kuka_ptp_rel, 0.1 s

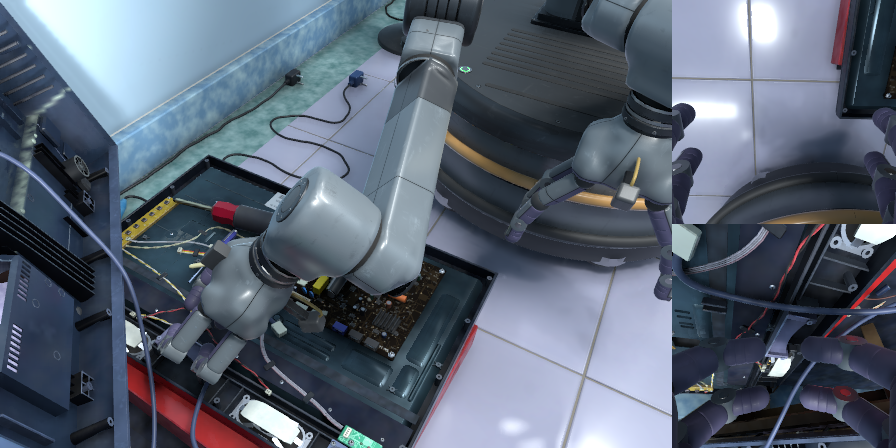R joints 26 -5 -16 56 -35 -80 4, 726 -281 118, 22 -56 -80, 95 32 3, 26, tips 23 -22 156, 22 23 156, -22 22 156, -22 -22 156. L joints -10 2 -30 123 -3 -113 118, 421 96 203, 0 0 -100, 0 -100 0, 151, tips 22 88 176, 22 -88 176, -22 -88 176, -22 88 176. Torso joints 74. Camera 975 55 666, -63 -36 -69, -51 86 2

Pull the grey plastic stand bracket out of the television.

R: PTP_REL {A1 0.98, A2 -0.03, A3 -0.12, A4 -1.89, A5 -0.22, A6 0.12, A7 1.06}
R: GRIP(25.6)
